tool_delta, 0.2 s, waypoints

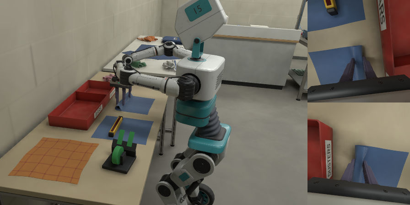R -155 738 1711, 0 100 0, 98 0 -21, 31. L -184 739 1574, 0 100 0, -98 0 21, 31. Base. Camera 770, 2 42 91, 100 -5 0

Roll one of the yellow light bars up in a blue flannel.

R501502500514500499497 L500496499486500499497 B500500500
